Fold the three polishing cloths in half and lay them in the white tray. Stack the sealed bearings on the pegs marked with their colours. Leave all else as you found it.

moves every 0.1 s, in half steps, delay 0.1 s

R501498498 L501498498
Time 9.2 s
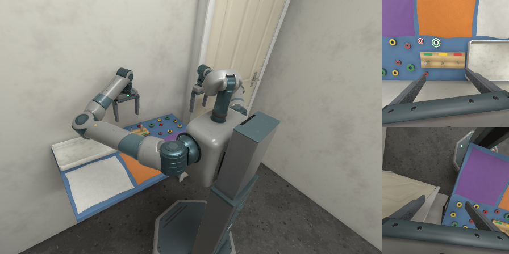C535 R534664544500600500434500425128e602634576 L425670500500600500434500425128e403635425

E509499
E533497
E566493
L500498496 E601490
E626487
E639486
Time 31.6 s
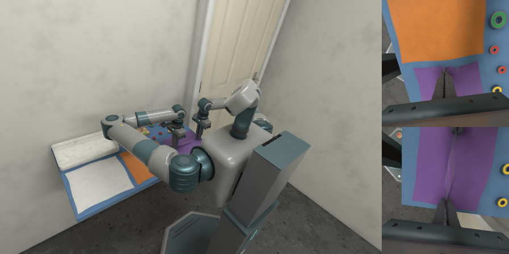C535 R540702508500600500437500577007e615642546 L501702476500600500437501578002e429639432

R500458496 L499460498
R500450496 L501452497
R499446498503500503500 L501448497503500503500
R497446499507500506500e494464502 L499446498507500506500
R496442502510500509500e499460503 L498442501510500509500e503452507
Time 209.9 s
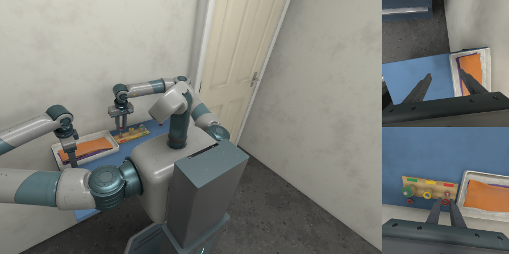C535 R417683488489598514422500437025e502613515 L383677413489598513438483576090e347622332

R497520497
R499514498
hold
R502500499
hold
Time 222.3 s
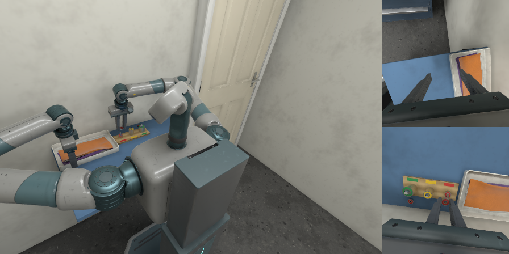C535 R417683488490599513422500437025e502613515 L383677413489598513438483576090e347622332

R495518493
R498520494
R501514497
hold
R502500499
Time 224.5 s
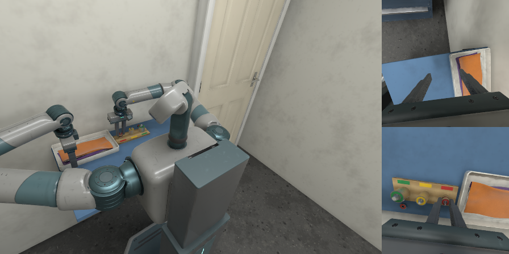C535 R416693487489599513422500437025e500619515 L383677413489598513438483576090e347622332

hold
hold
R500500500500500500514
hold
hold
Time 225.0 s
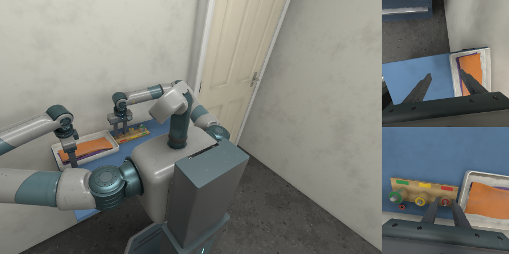C535 R416695487489599514422500437039e500619515 L383677413489598513438483576090e347622332

hold
hold
hold
R503498501
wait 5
R504498500
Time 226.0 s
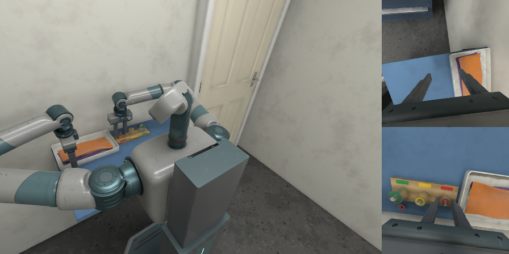C535 R416695487489599514422500437039e499619515 L383677413489598513438483576090e347622332

hold
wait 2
R502488499
R502480499
R502472499
R502472499
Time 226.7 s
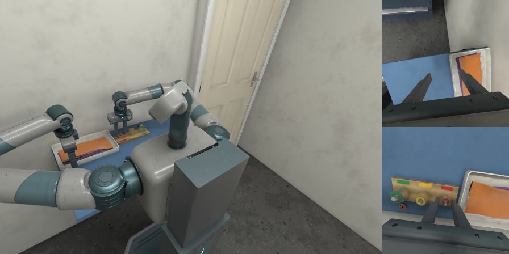C535 R416693487490599513422500437039e500619515 L383677413489599513438483576090e347622332

R502472499
R504472500
R505464502
R507458506
R508462514
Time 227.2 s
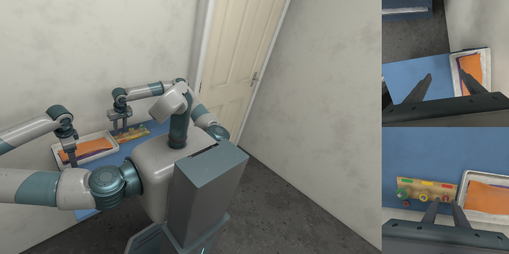C535 R416688487489599513422500437039e500615515 L383678413489599513438483576090e347622332

R514476522500500500503
R524490542
R537498562500500500503
R548500582
R554500592
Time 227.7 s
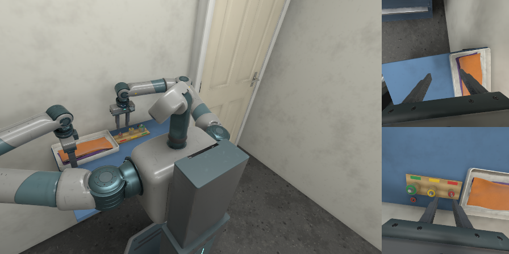C535 R420683494490599514422500437044e506613517 L383678413489598514438483576090e347622332

R552500593e571502524
R551502589e568506521
R546512583e560512518
R543526577500500500505e553526517
R540542570e545528514
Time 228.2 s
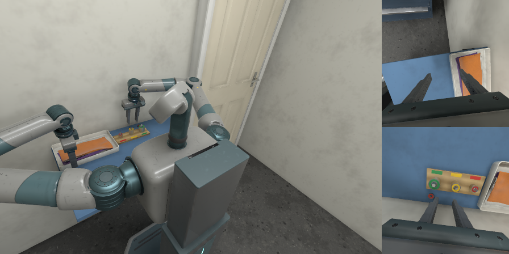C535 R430684513489599513422500437044e521615522 L383677413489598514438483576090e347622332

R537554562e535534511
R526552546503500501497
R516544528
R507532512
R507524506
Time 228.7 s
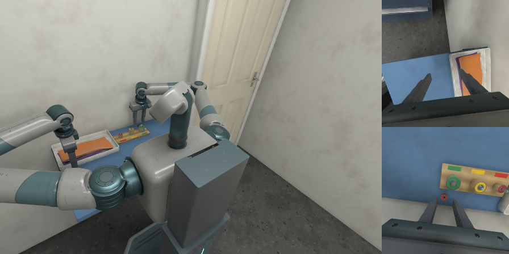C535 R436694525489599513422500437046e528621524 L383677413489599513438483576090e347622332

R505520502500500500500
R504516500
R502512499
R500512500
R500512500
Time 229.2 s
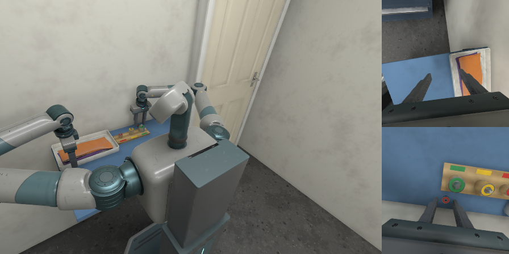C535 R437698526489598513422500437046e529623525 L383677413489598513438483576090e347622332

R502512499
R502512499
R502510499
R502508499
hold
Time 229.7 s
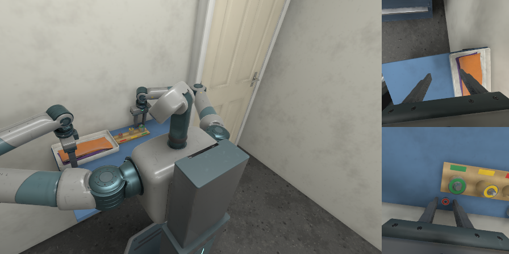C535 R437701526489598514422500437046e529625525 L383677413489598513438483576090e347622332

hold
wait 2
R502500499500500500473
hold
hold
R502500499
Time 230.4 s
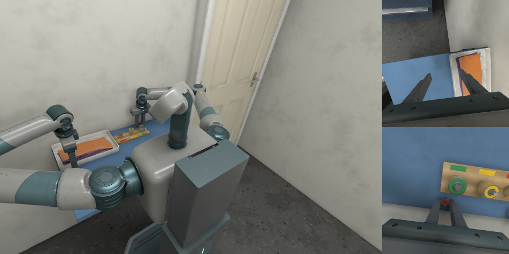C535 R437702526489598514422500437025e529625525 L383677413489598513438483576090e347622332

hold
R502500499500500500493
R502500499500500500504
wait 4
R502492499
R502486499
R502474499
R501466497
R498452490
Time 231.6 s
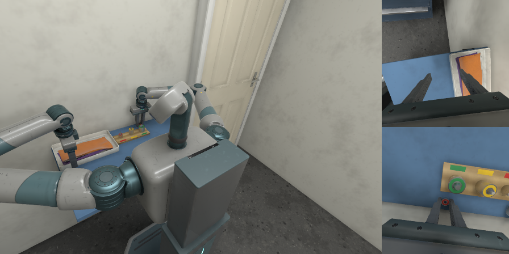C535 R437700526489599513422500437025e529625525 L383677413489599513438483576090e347622332

R491440478
R479426457
R469422437
R462436425
R459460419
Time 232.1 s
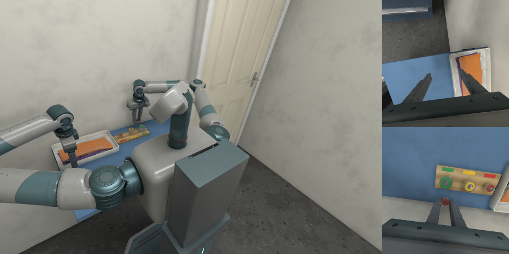C535 R433686518489598514422500437025e526618523 L383677413489599513438483576090e347622332

R459482418
R456492412e432490479
R455498408e431486475
R456498410e430490473
R461498419
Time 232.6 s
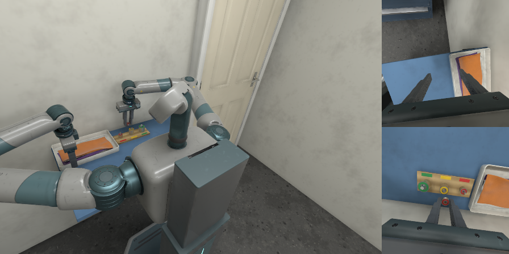C535 R423683500489598514422500437025e512613519 L383677413489599513438483576090e347622332

R467498433
R478500453
R488502471
R493506483
R497512488
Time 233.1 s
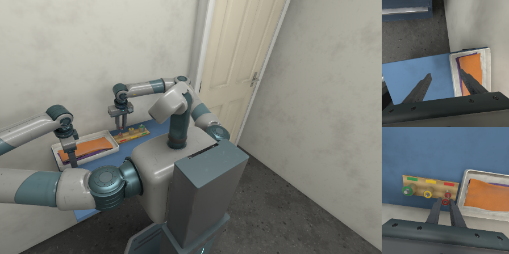C535 R417683489489598514422500437025e502613515 L383677413489599513438483576090e347622332

R499518492
R500520494
hold
hold
hold
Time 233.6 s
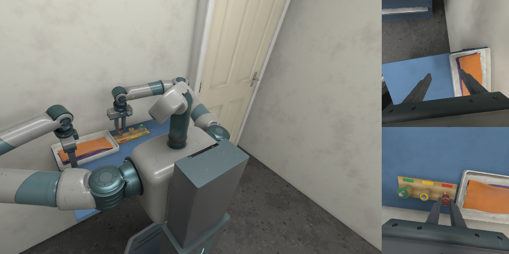C535 R416687487489599513422500437025e500615515 L383677413489599513438483576090e347622332

hold
R503502501
R501504502
R501506502
R502504499
R502506499
R502506499
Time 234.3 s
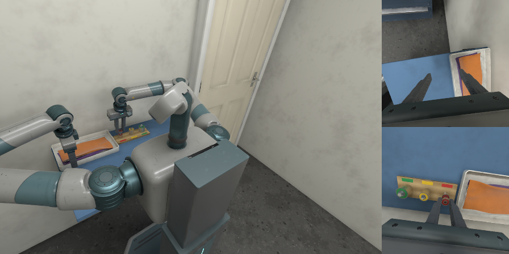C535 R416688487489599513422500437025e500615515 L383677413489599513438483576090e347622332

R503510501
R503512501
R503514501
R501512502
R501514502
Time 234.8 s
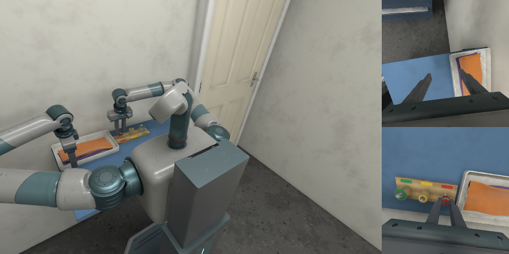C535 R416690487489599513422500437025e500617515 L383677413489598513438483576090e347622332

R501514502
hold
hold
hold
R500500500501500502515
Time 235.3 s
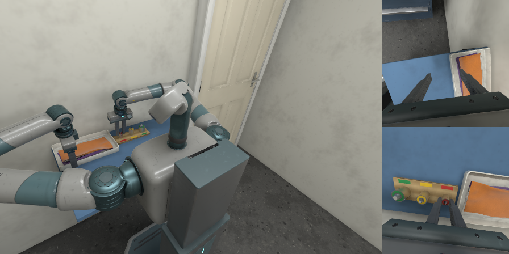C535 R416692487489599513422500437025e500618515 L383677413489598513438483576090e347622332

R500500500501500502513
R502500499
hold
hold
hold
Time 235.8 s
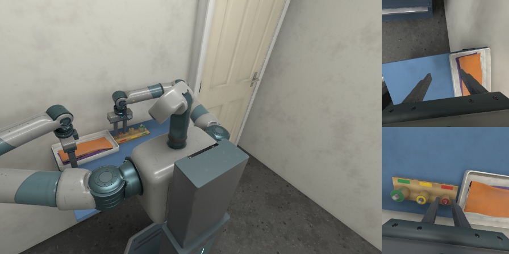C535 R416693487489598514422500437038e500618515 L383678413489599513438483576090e347622332

R502486499
R502476499
R502466499
R506464498
R511454495
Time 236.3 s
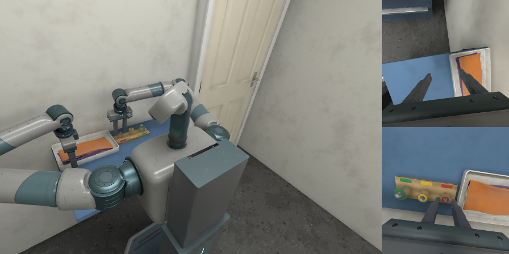C535 R416689487489598514422500437038e500617515 L383677413489598513438483576090e347622332

R519444490500500500516
R537442484
R556448478499500498528
R576458479
R590466477499500498516
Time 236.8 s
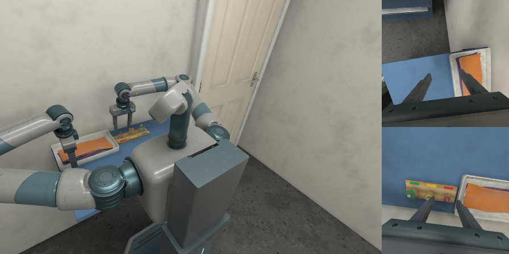C535 R422678484489598514423500437070e504610515 L383677413489599513438483576090e347622332

R597472478e568476521
R601478481500500500516
R600482486
R599486488499500498515
R598488491
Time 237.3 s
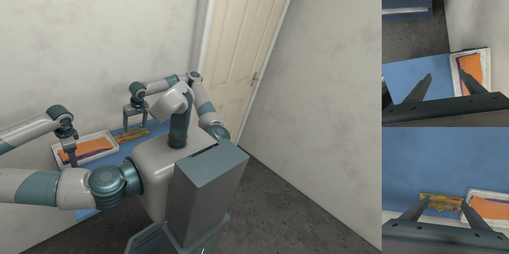C535 R442673480488598514423500437115e518605519 L383677413489599513438483576090e347622332

R597490494499502498511
R592492496
R579494497
R552496500
R526498500
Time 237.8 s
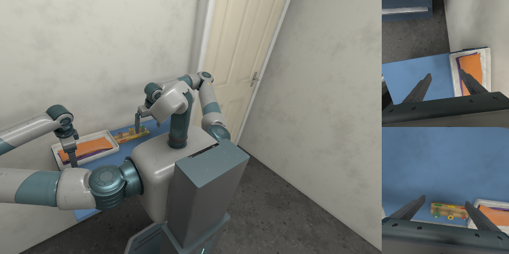C535 R461671479489598514422500437128e534604522 L383677413489598513438483576090e347622332

hold
hold
hold
hold
hold
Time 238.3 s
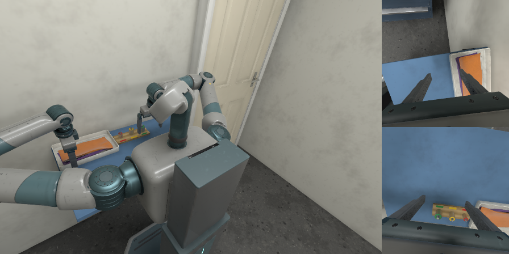C535 R463671479489598514422500437128e536605523 L383677413489599513438483576090e347622332

hold
hold
hold
hold
hold
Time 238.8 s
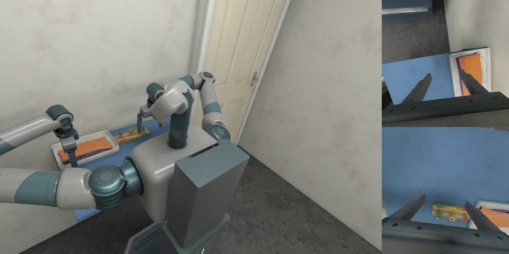C535 R463671479489598514422500437128e536605523 L383677413489598513438483576090e347622332

done
